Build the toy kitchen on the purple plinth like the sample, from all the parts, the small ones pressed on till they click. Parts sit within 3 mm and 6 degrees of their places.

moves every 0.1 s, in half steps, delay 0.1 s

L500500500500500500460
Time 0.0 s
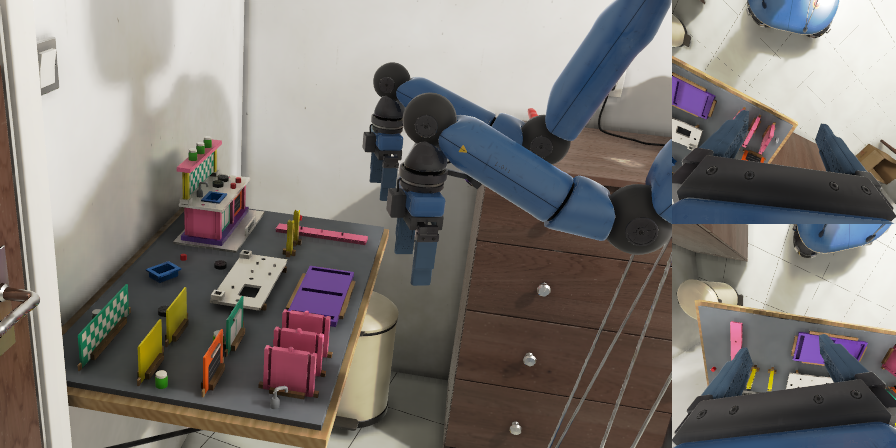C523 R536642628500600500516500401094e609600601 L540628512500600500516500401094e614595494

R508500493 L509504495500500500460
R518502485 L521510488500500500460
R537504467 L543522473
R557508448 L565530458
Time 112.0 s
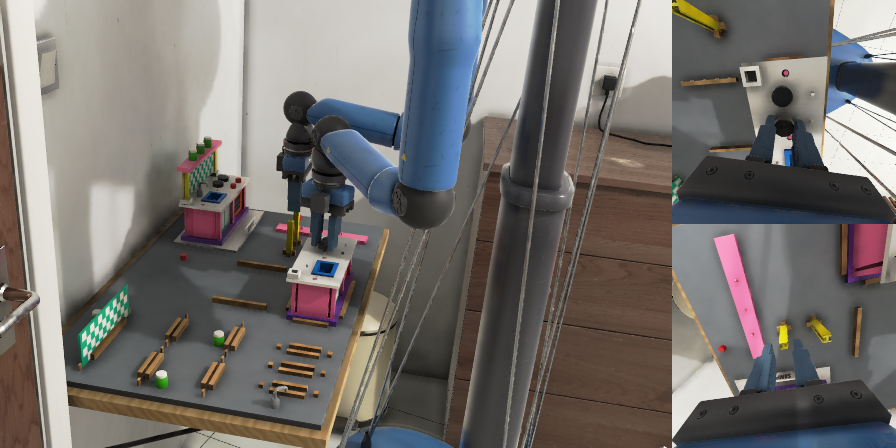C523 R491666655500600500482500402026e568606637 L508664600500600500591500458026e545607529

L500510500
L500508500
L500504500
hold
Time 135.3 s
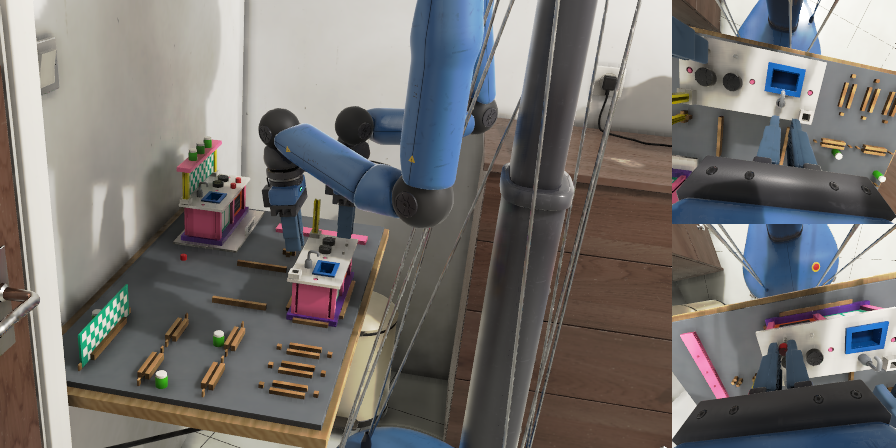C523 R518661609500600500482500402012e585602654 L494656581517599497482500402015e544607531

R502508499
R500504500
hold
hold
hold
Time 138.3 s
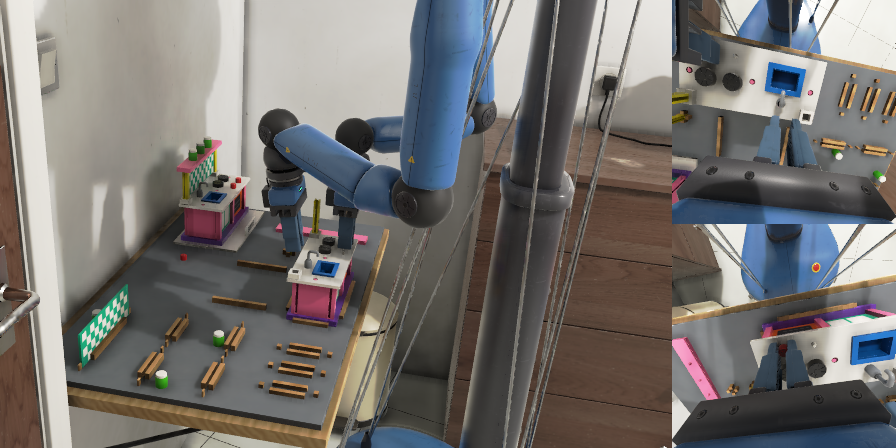C523 R519666608500600500482500402013e584603654 L494656581517598497482500402015e544607531

R500500500500500500511
hold
hold
hold
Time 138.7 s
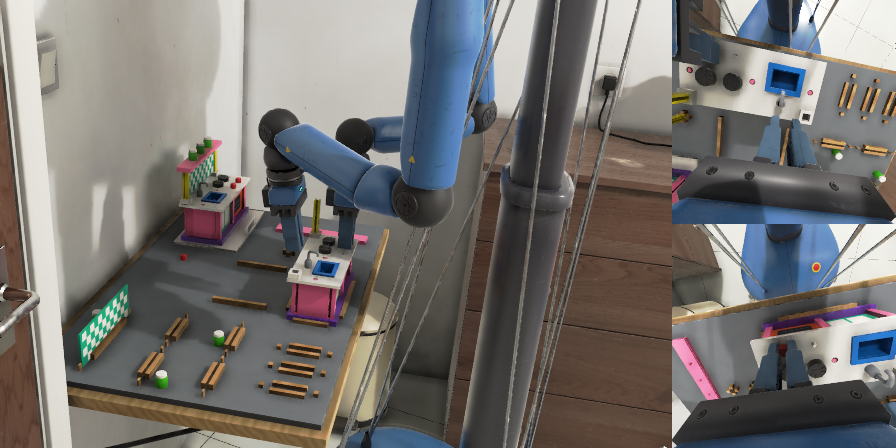C523 R519666608500600500482500402015e584602654 L494656581517599497482500402015e544607531

R501500502
hold
hold
hold
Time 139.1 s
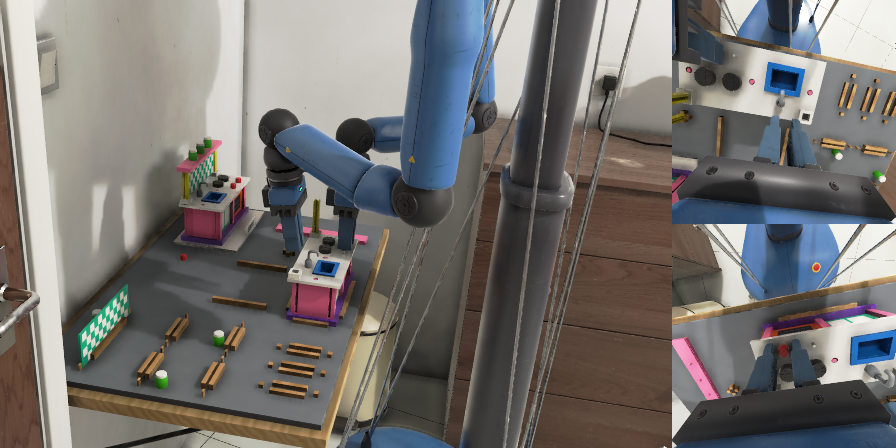C523 R519666609500600500482500402024e585602654 L494656581517599497482500402015e544607531

hold
R500484500
R498466501500500500504
R493450516
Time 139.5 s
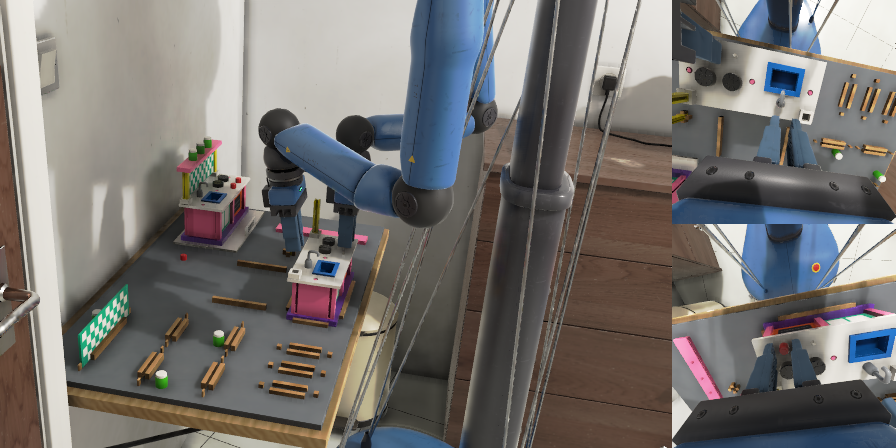C523 R519664609500600500482500402024e585602654 L494656581517599497482500402015e544607531

R487446540 L500500503500500500511
R476462568 L499498514
R466484589 L499496533500500503500
R462496600 L495492559500500506500
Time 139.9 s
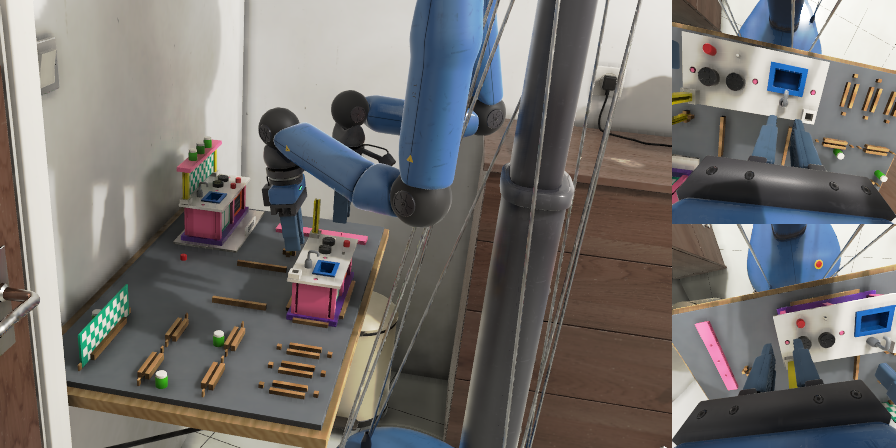C523 R515655619500600499482499402028e588602650 L494656583517599497482500402026e544607532

R462498603 L490490584501500507500
R462498603 L491490597502500509500
R462500603 L490490600502500509500
R460498602 L492488601504500507500
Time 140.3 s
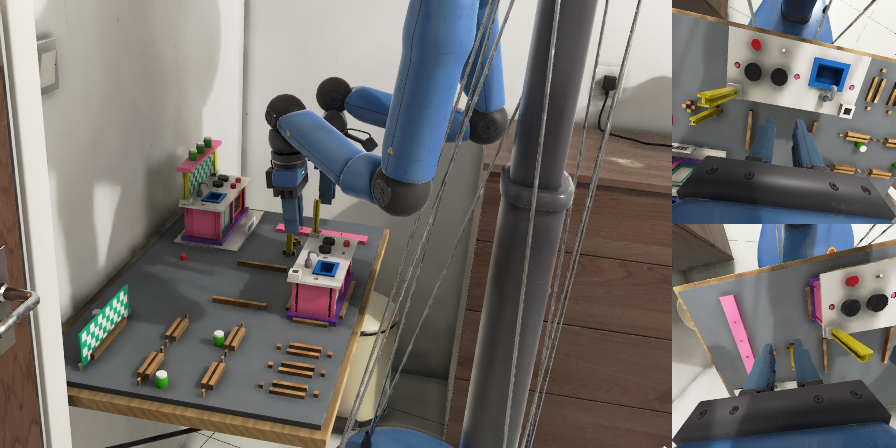C523 R507654642500600499482499402028e587603638 L492654601511599497482499402026e537606540

R462498603 L492488601504500507500
R462498603 L492488601502500509500
R462496603 L490488600502500509500
R460496605 L491488594502500509500
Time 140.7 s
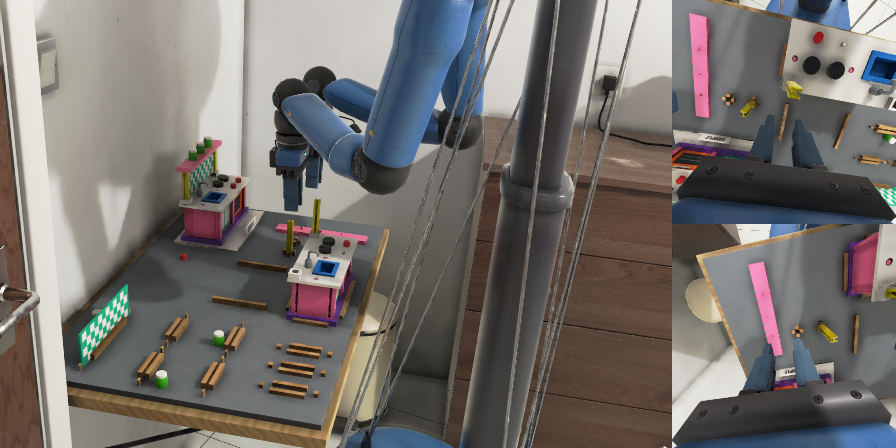C523 R499653664500600499482499402028e574606634 L490651624504600498482499402026e529603555

R460498605 L493492582504500507500
R463498599 L495504556
R466498589 L498514528501500502500
R473506565 L498514510
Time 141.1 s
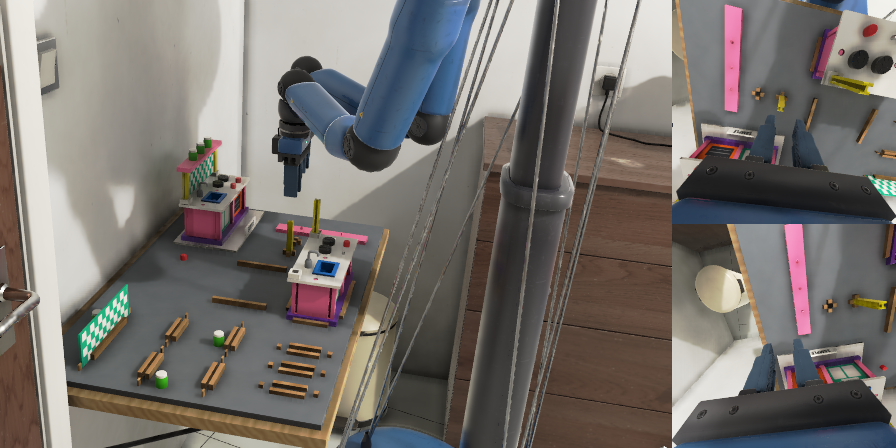C523 R491653686500600499482499402028e558606641 L489651639500600499482500402026e525598568

R484514537 L500510500
R493516516 L502506499
R500512506 L502504499
R500506500
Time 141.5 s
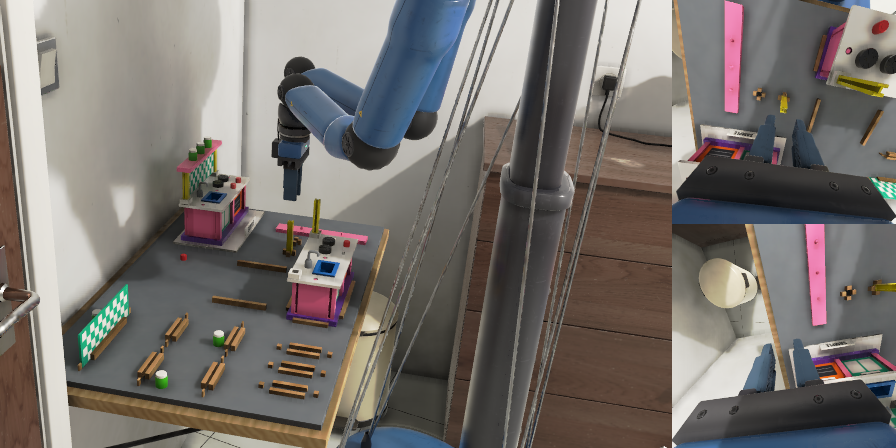C523 R488656693500600499482499402028e552606646 L489654640500600500482500402026e525597569

R500504500
hold
R500502500
L500500500
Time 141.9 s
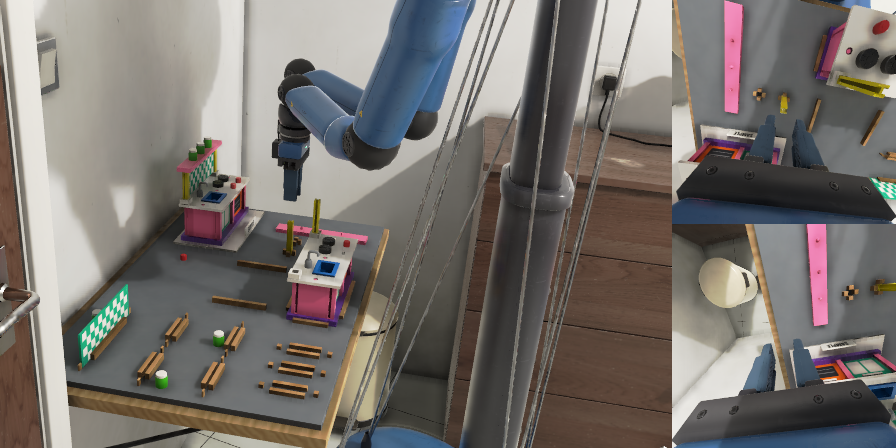C523 R488657693500600500482500402028e552606646 L489654640500600500482500402026e525597569

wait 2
L500500500
R500510500e500510500 L500510500e502510499
R500526500e500526500 L500526500e502528499
R500538500e500540500 L500538500e502540499
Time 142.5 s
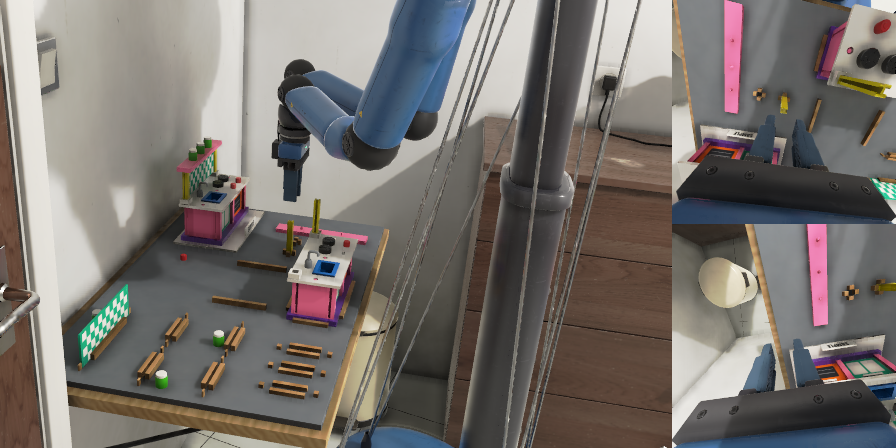C523 R488658693500600500482500402028e552606646 L489655640500600500482500402026e525598569

R500538500e500542500 L500540500e500542500
R500530500e500534500 L500532500e500534500
R500516500e500518500 L500516500e502518499
hold
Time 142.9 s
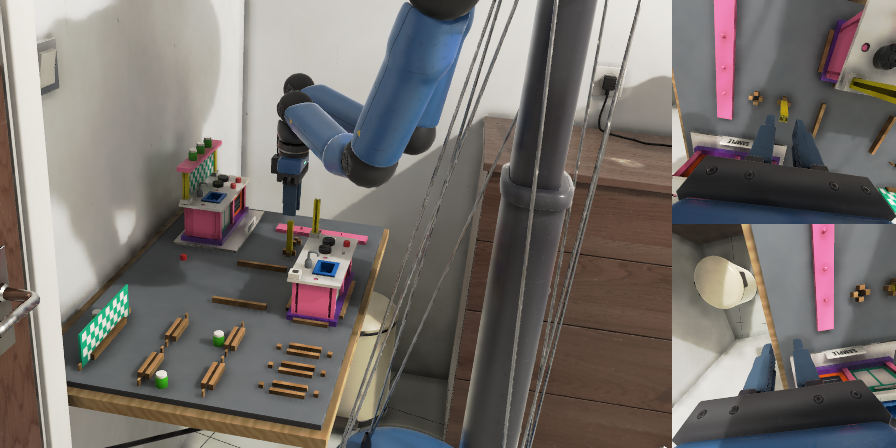C523 R488666693500600500482500402028e552615646 L489663640500600500482500402026e525606569

hold
hold
hold
L500512500
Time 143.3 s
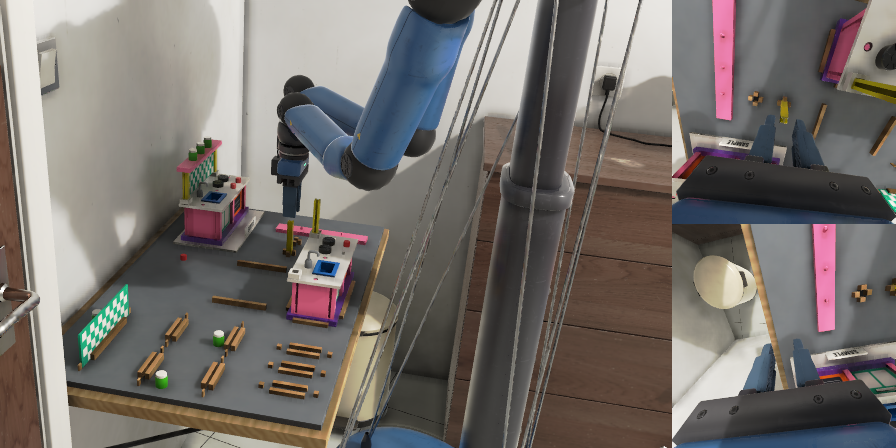C523 R488666693500600500482500402028e552615646 L489663640500600500482500402026e525607569

L500526500
L500542500
L500556500
L499562498501500502500
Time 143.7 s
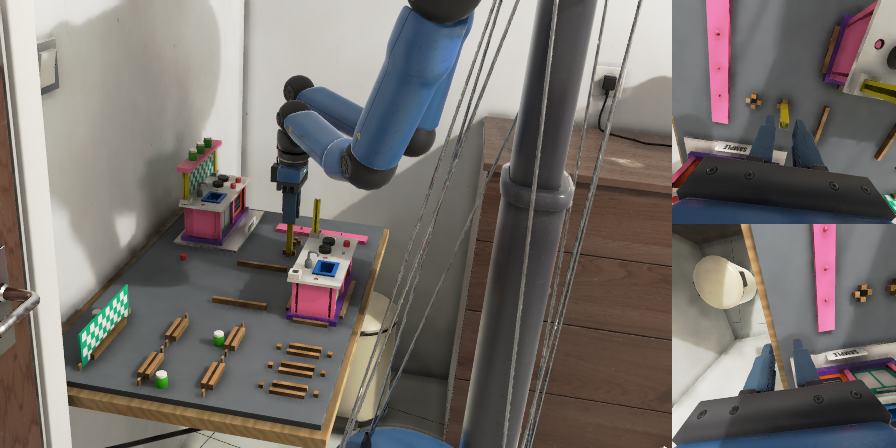C523 R488667693500600500482500402028e552615646 L489669640500600500482500402026e525606569

L499560498
L500548500
L500532500
L500516500
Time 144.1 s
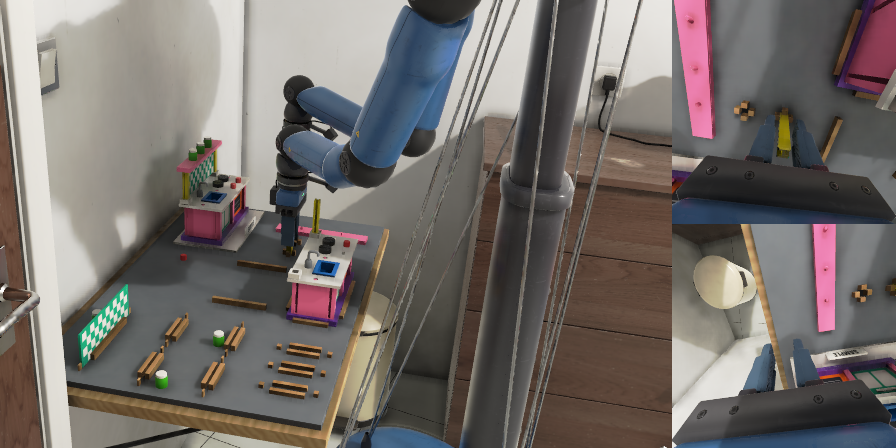C523 R488666693500600500482500402028e552615646 L488682640500600500482500402026e524606570

hold
hold
L502498499500500500474
hold
L500500500
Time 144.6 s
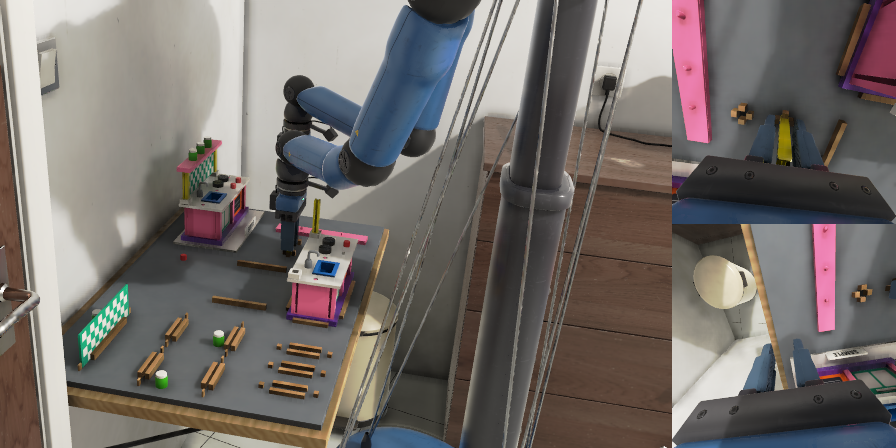C523 R488666693500600500482500402028e552615646 L488684640500600500482500402026e524605570

hold
hold
hold
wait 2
R491498487 L500482500
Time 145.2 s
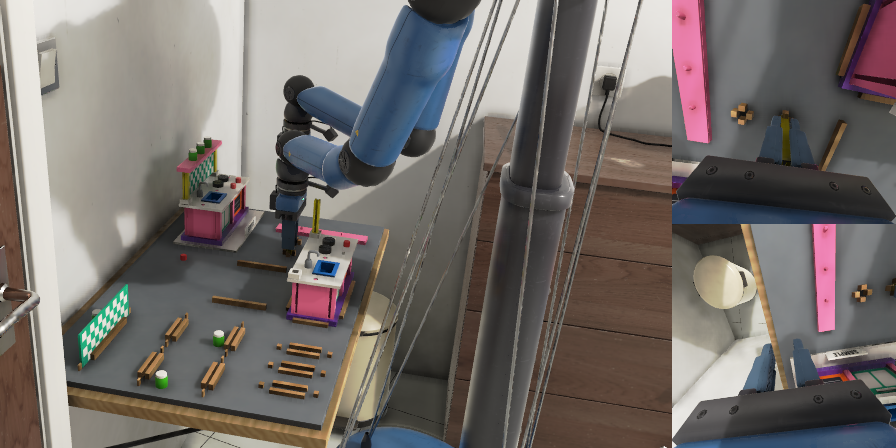C523 R488666693500600500482500402028e552615646 L488684640500600500482500402011e524605571

R478494471 L502462496
R460490450 L502444477
R445486432 L504434455
R436484421 L506444424
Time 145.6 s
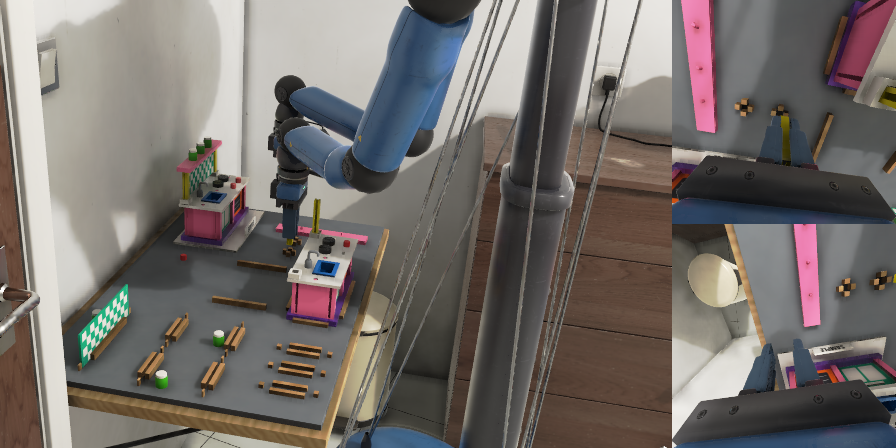C523 R481665686500600500482500402028e551615646 L489674637499600500482500402011e525607567

R433484418 L508460401
R433484418 L510468392
R433484418 L510470392
R434484419 L512472393
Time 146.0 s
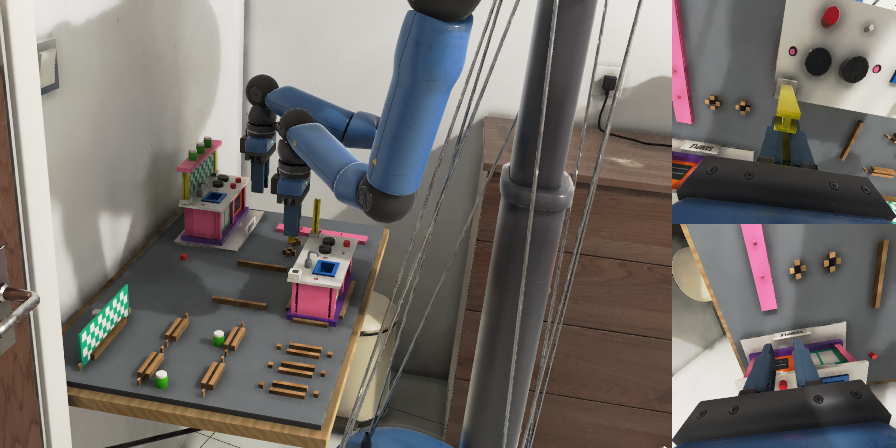C523 R466662668500600500482500402028e543614645 L490665616499600501482501402011e532614550

R434484419 L512470393
R434484419 L509470393
R433484418 L509470390
R433484418 L510472394
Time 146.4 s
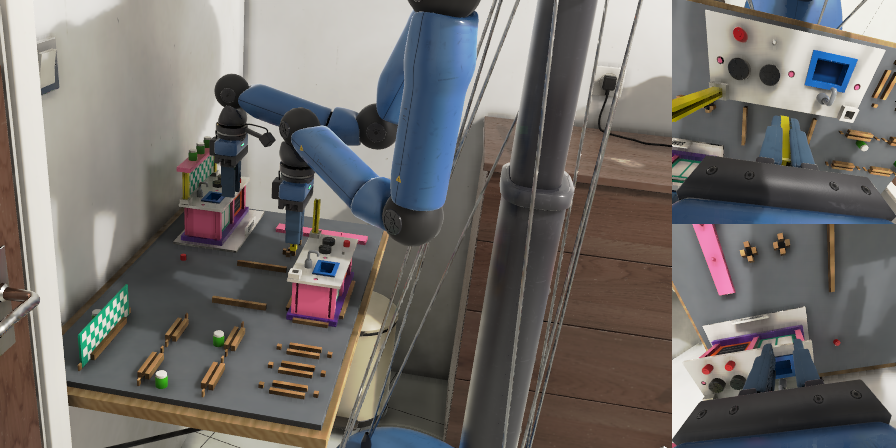C523 R452658650500600500482500402028e532611642 L492658593500600501482501402011e542616534

R434486419 L510476400
R436502421 L506490424
R439524426500500500500 L505504451
R455556447 L502512477
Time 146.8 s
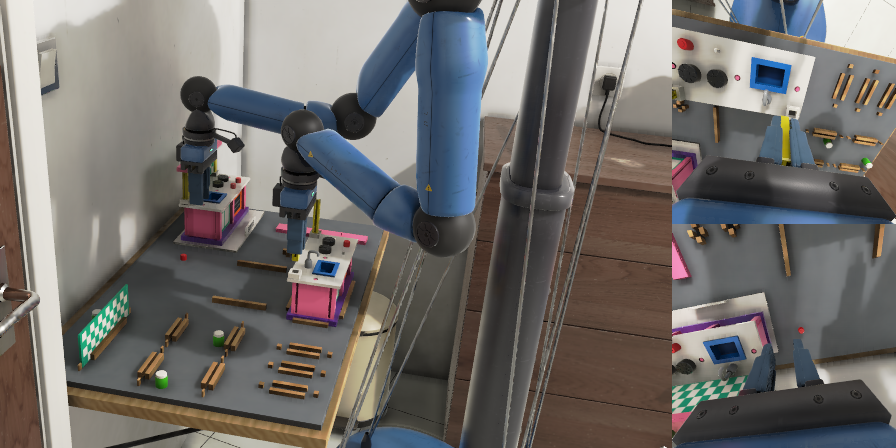C523 R437658632500600500482500402028e518605637 L494655574500600501482500402011e553615524

R471584469 L499512493
R487594488 L500510500
R497586497
R501564502 L501502502
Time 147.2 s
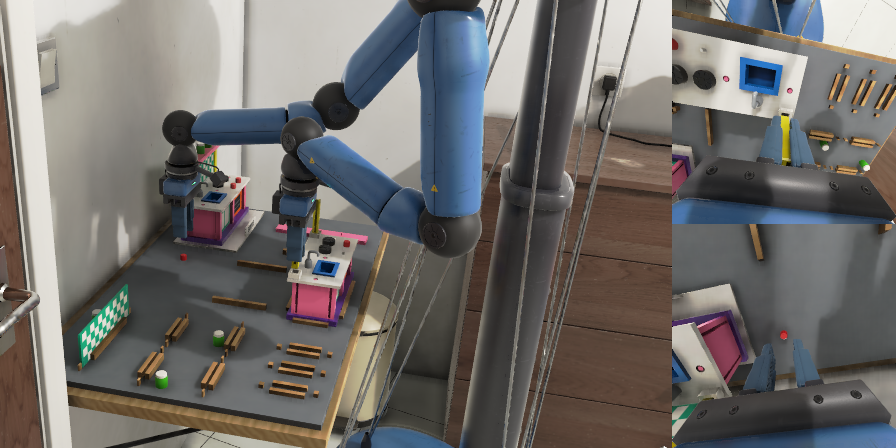C523 R432675625501600500482501402028e509599633 L494657572500600500482500402011e555615523

R501540502
R501522502
R501512502
R501508502 L500500500
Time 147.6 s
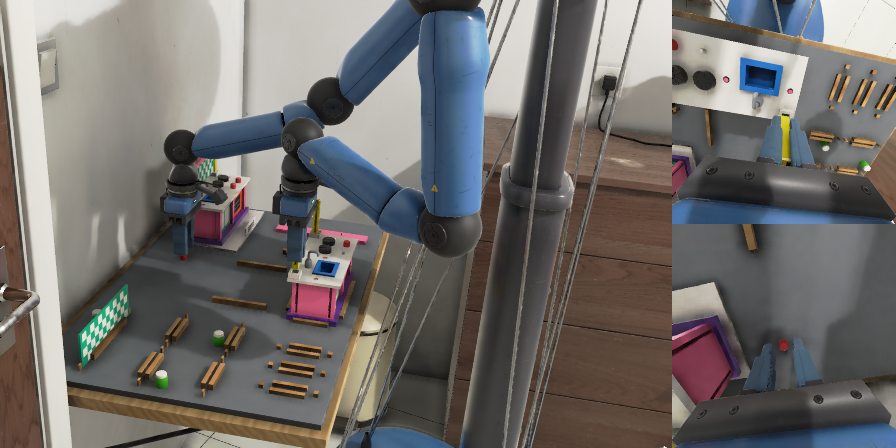C523 R432684625500600500482500402028e506597633 L494657572500600500482500402011e555615522

hold
hold
R500500500
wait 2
L500502497
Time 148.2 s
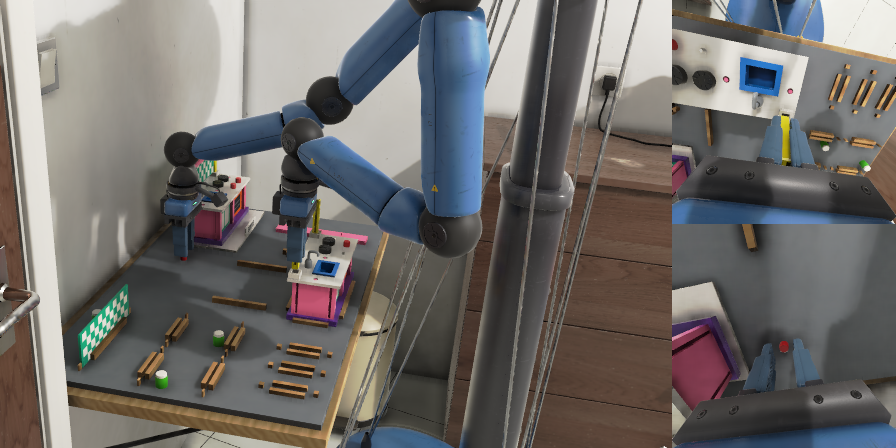C523 R432684626500600500482500402028e506596633 L494657572500600500482500402011e555615522

L500506494
L500510497
L500510500
L502514499
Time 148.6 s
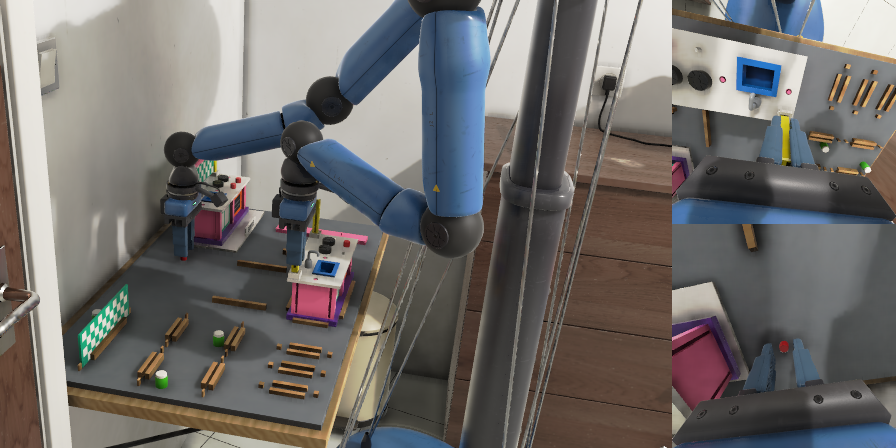C523 R432684626500600500482500402028e506596633 L494659571500600500482500402011e556615522

L502516499
L500510500
hold
hold
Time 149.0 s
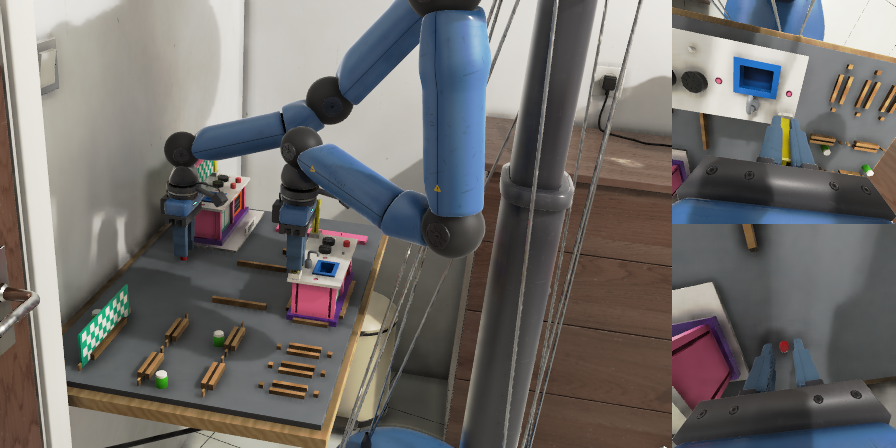C523 R432684626500600500482500402028e506596633 L494661571500600500482500402011e556615522

R500508500 L500502500499500498510
R500514500
R498516501
R497514500
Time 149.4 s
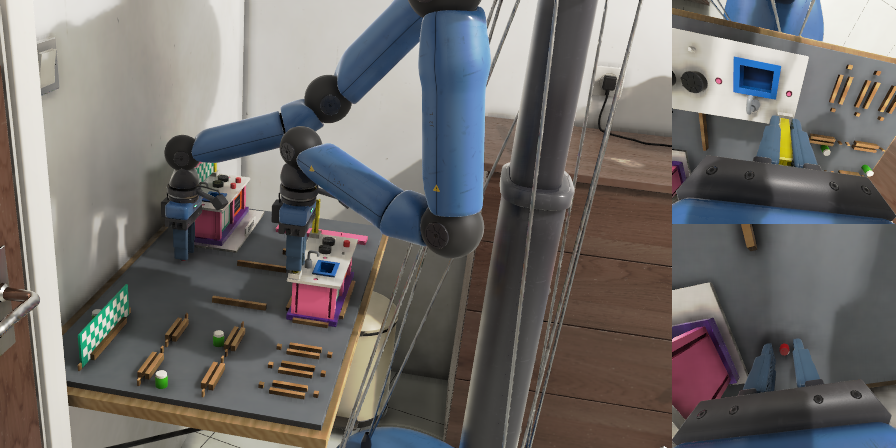C523 R432687626500600500482500402028e505596633 L494661571500600500482500402021e556615522

hold
hold
hold
R500500500500500500472
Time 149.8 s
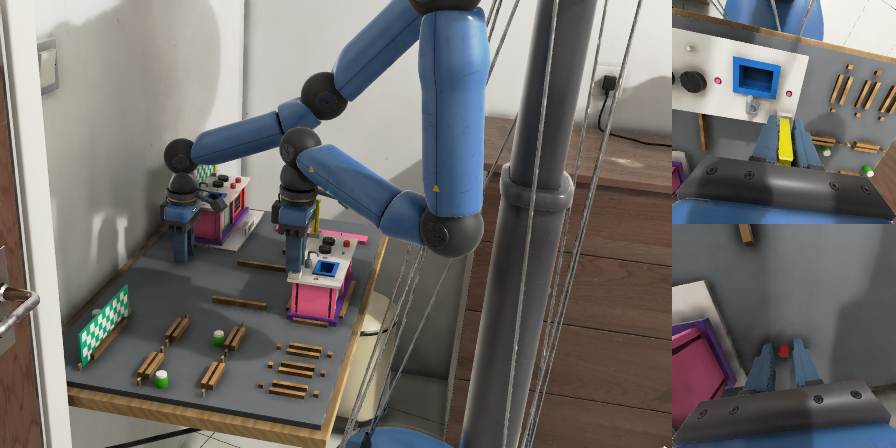C523 R432688626500600500482500402028e503594633 L494661571500600500482500402021e556615522

hold
hold
hold
hold
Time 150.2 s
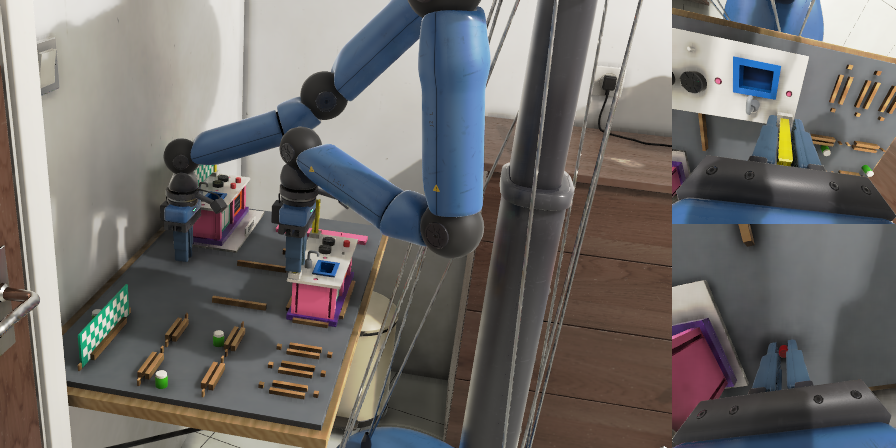C523 R432688626500600500482500402013e503594633 L494661571500600500482500402021e556615522

hold
hold
hold
hold
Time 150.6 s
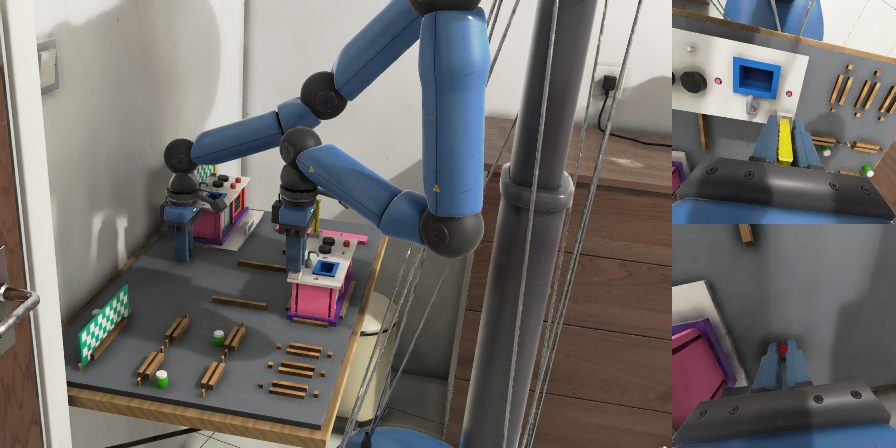C523 R432688626500600500482500402013e503594633 L494661571500600500482500402021e556615522

hold
hold
hold
hold
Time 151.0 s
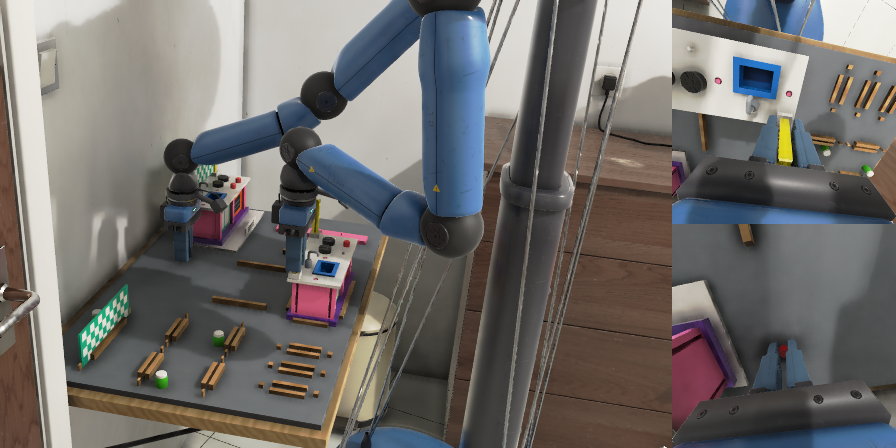C523 R432688626500600500482500402013e503594633 L494661571500600500482500402021e556615522

hold
R501482502 L484498503
R507466499 L468496506
R529458491 L460496505500498500500
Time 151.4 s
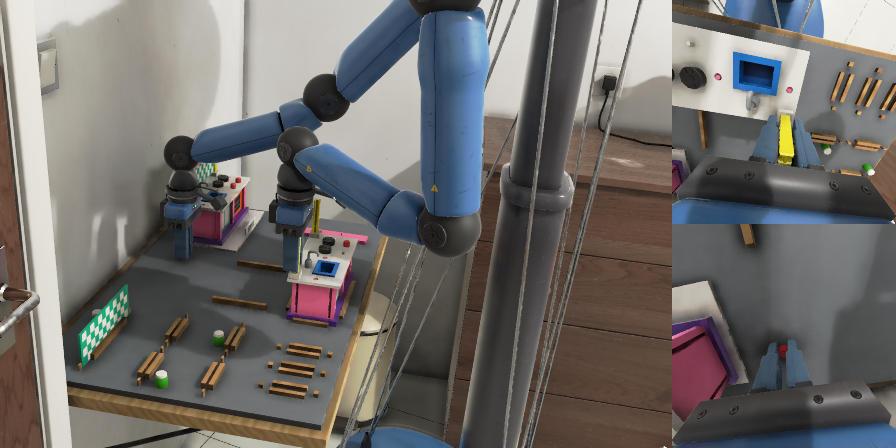C523 R432685626500600500482500402013e504595633 L492661572500600500482500402021e555615523

R551452483 L459496504
R576456478 L457496499502490499500
R593464471500500500500 L457498492503478497500
R602472469 L454500486505470496500
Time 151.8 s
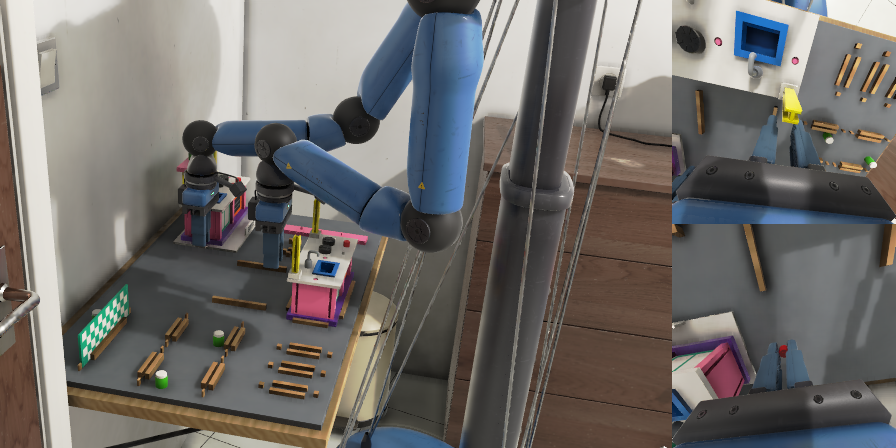C523 R444676622500600500482500402013e520606633 L482661572501600501488501401021e549616529

R603474467 L447500484503464495500
R603474467 L445502484503464495500
R602474469 L442502484503464495500
R602472469 L442500484503464495500
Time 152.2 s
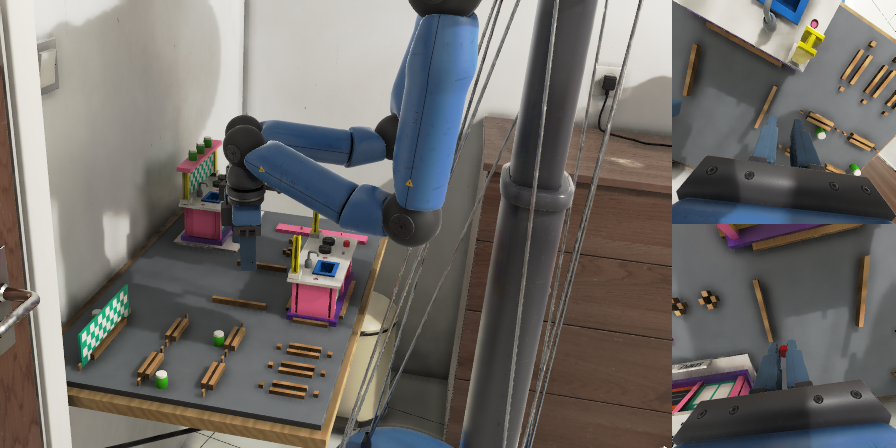C523 R466670615499600500482500402013e542614634 L471661569505600504515504401021e541616533

R602472469 L445500484505464496500
R602472469 L445500484505464496500
R603472467 L445500484503464495500
R603474467 L442500484503464495500
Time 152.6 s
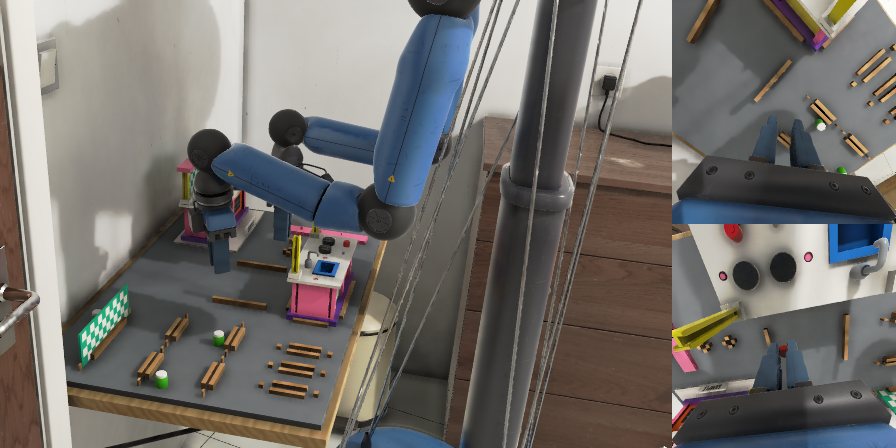C523 R489663608499600500482500402013e560616638 L458661565507599510542506409021e531615536

R602474469 L442500484503464495500
R596478471 L442500484503464495500
R590488473 L445500484505464496500
R565506481 L445500484505464496500
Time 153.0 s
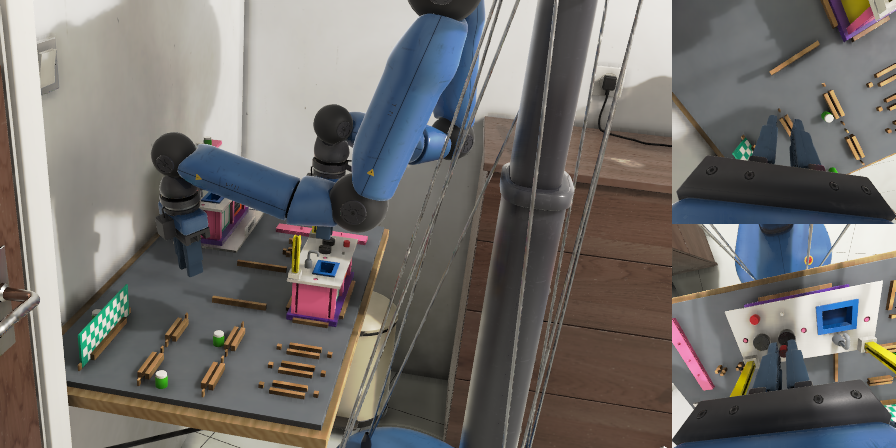C523 R510658601499600500482500402013e573615646 L445661562509599515565505424021e520613537

R533522490 L442500484503464495500
R513526494 L440500485503464495500
R503518497 L439500484503462495500
R500510500 L442500484503464495500
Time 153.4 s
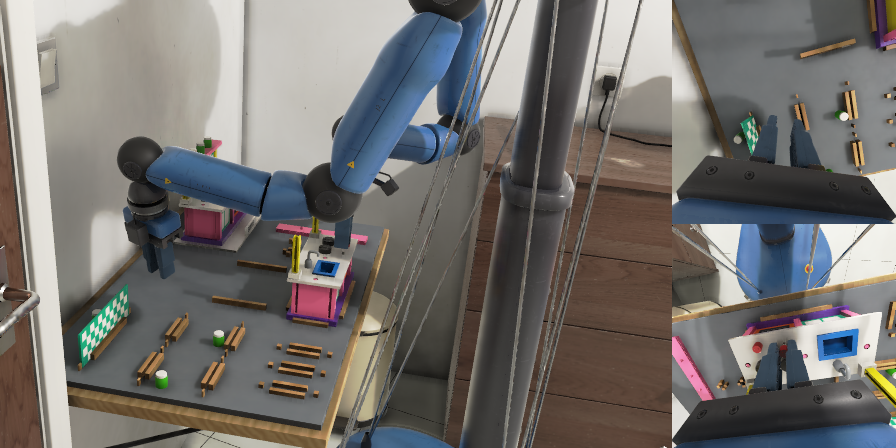C523 R517662599500600500482500402013e576614651 L433662558508598520584504446021e508609537

L443500483505464496500
R503502500 L447502484505464496500
L451504486505466496500
R500502500 L460508490503474497500
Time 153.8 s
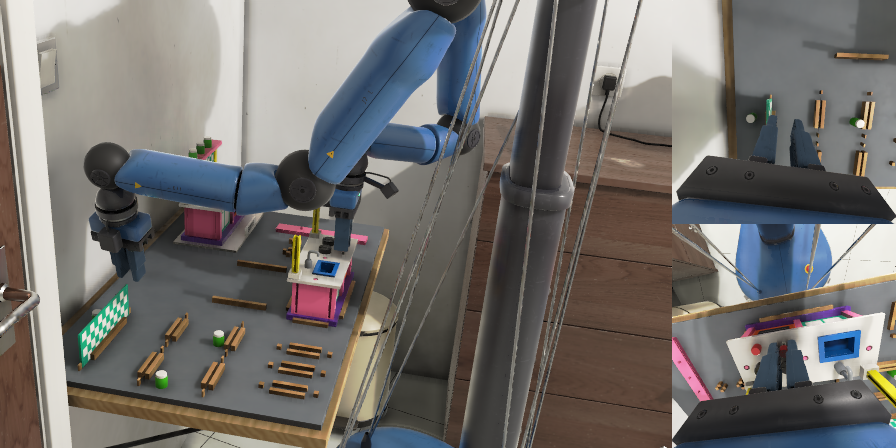C523 R517663599500600500482500402013e576614651 L420662555506597525596502471021e498604535

L475510492502482499500
L486518496502490499500
L490526498
L493522498
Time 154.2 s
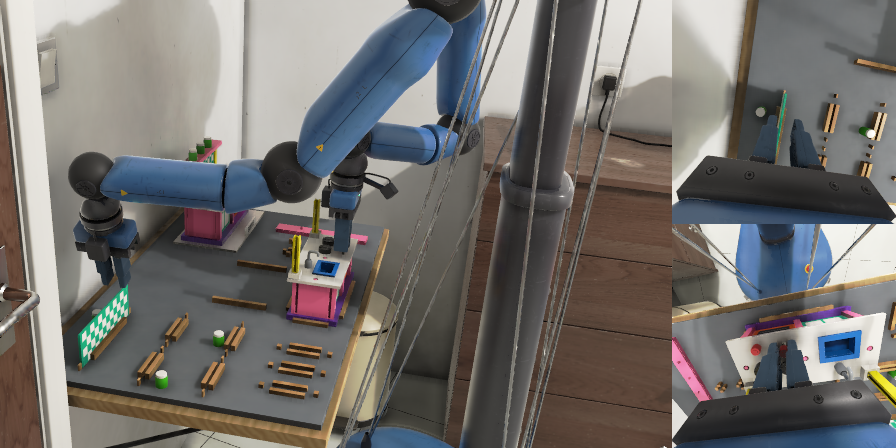C523 R517663599500600500482500402013e576614651 L415666553505596527598500482021e492601534

L497514500
L500508500
L500504500
L500502500
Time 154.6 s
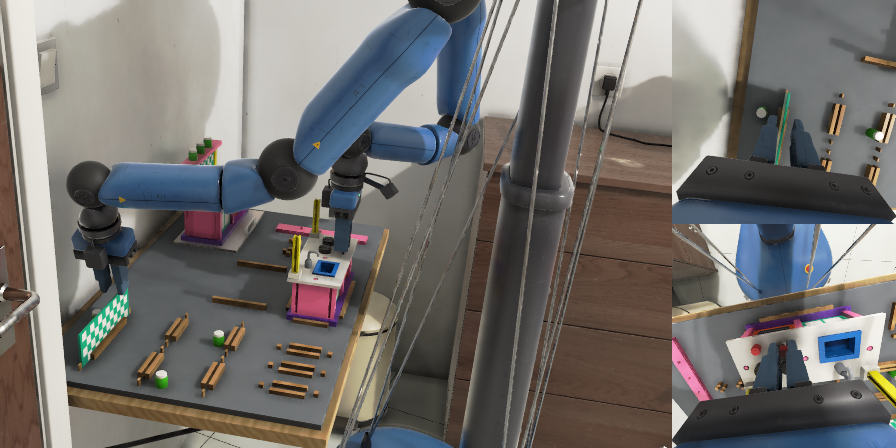C523 R517663599500600500482500402013e576614651 L414669553505596527598500482021e491599534

hold
L500500500
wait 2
R504500499
R509502498500498500500
R506506498
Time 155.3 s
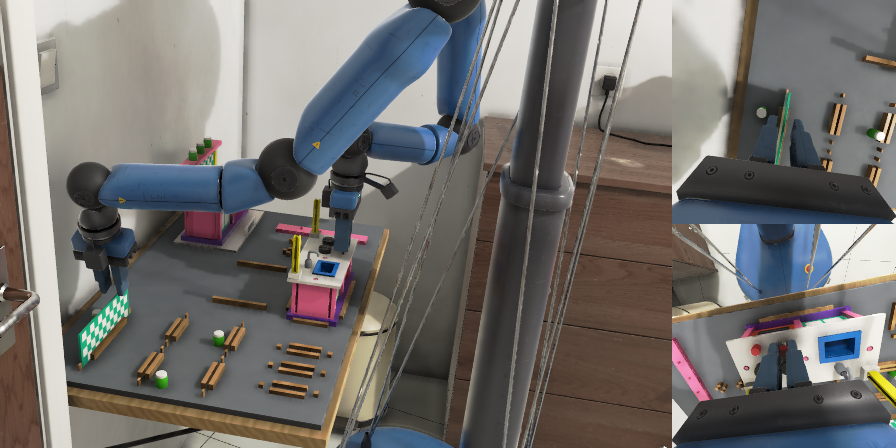C523 R517663599500600500482500402013e576614651 L414669553505596527598500482021e490599534

R503508500
R500510500
R500510500
hold
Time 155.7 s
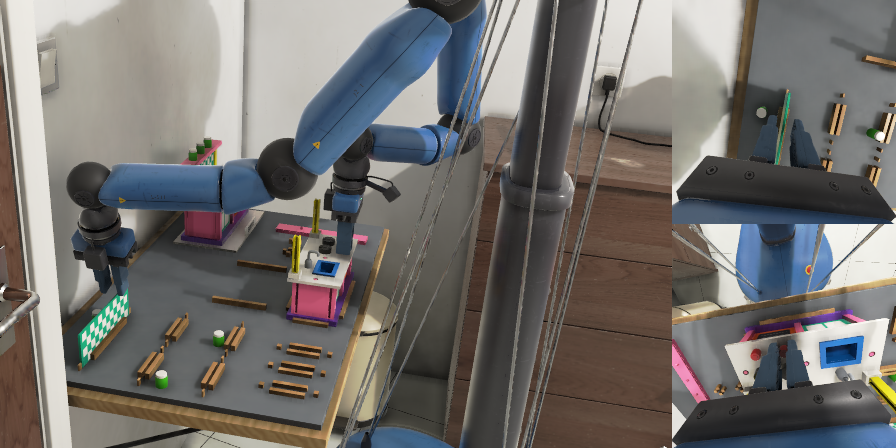C523 R518665599500600500483500401013e577614652 L414669553505596527598500482021e490599534

hold
R501512502
R501520502
R503528503
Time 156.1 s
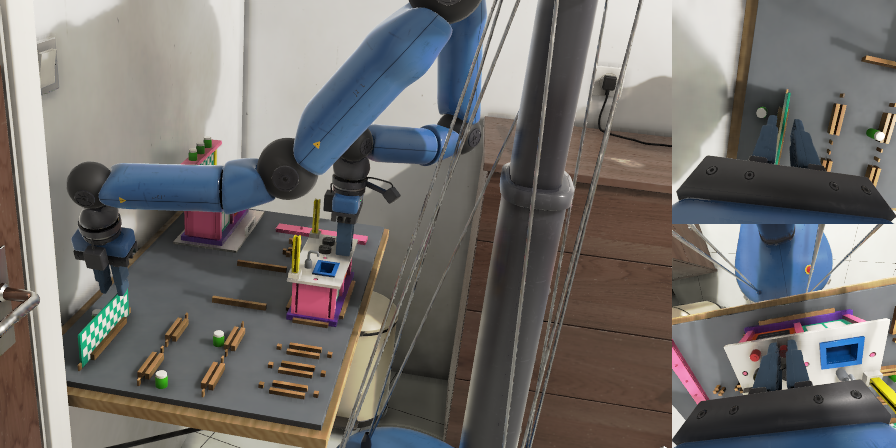C523 R518665598500600500483500401013e577614652 L414669553504596527598500482021e490599534

R503534503
hold
hold
R503516503
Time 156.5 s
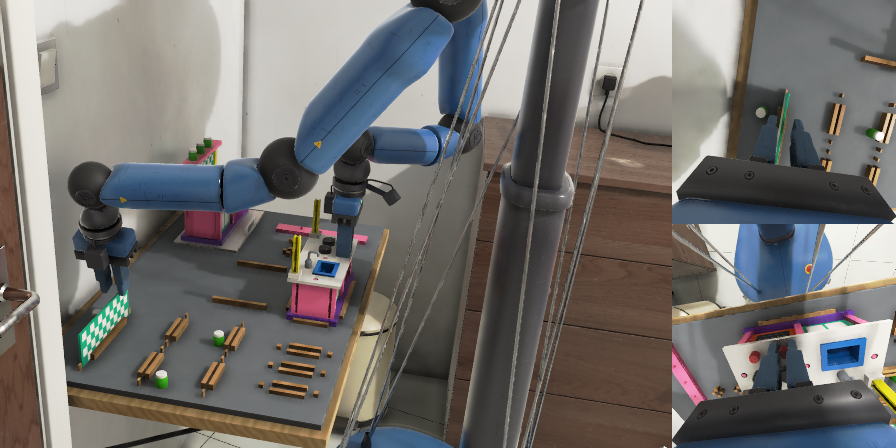C523 R518666598499600500483500401013e577614652 L415669553504596527598501482021e490599534

R501504502
R500502500
R500502500
hold
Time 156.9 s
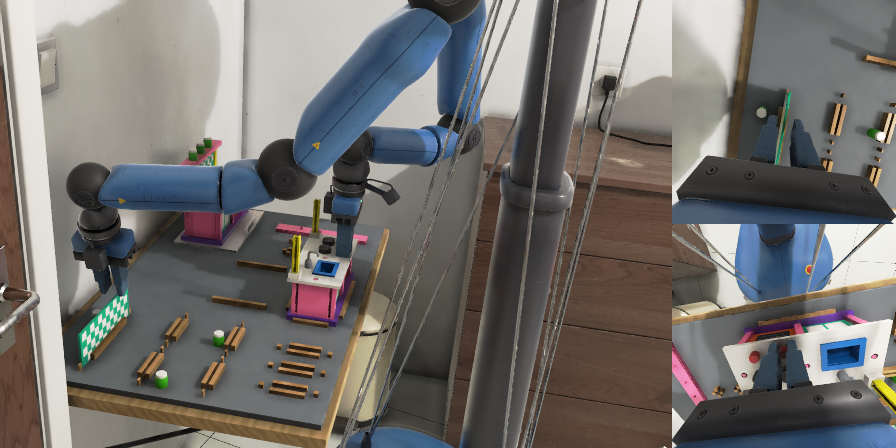C523 R518666598500600500483500401013e577614652 L414669553505596527598500482021e490600534

hold
R500502500500500500510 L500514500
L500530500
L500548500
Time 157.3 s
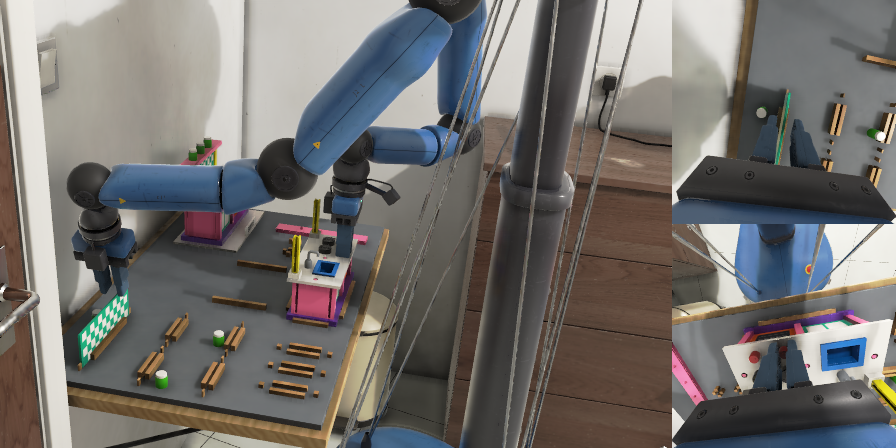C523 R518666598500600500483500401013e577614652 L414670553505596527598500482021e490599534

L502558499
L502550499
R500502500 L500534500
L500518500
